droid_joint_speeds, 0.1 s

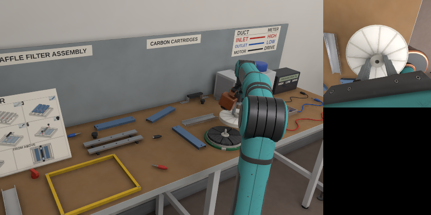R joints 61 2 96 0 82 -150, 361 -543 123, -1 -1 -100, -100 1 1, 36. Base. Camera -129 664 743, 56 -70 -44, -77 -64 4

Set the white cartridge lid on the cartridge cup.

[-0.20, -0.17, 0.39, 0.00, -0.21, 0.20, 0.75, 0.000, 0.000, 0.00]
